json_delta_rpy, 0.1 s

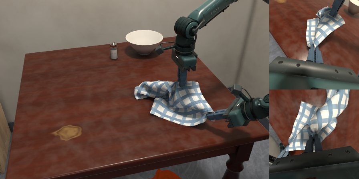R 436 -417 109, 0 2 -100, 1 -100 -2, 7. L 380 -269 55, 52 -63 -57, -78 -63 -1, 2. Camera 806 380 664, -20 -80 -56, -97 24 -1

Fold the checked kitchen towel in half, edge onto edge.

{"right": {"position": {"x": -3.6, "y": 9.3, "z": -7.6}, "grip": 0.05}, "left": {"position": {"x": -3.7, "y": 9.6, "z": -6.5}, "rotation": {"roll": 0.5, "pitch": 0.5, "yaw": 1.0}, "grip": 0.04}}
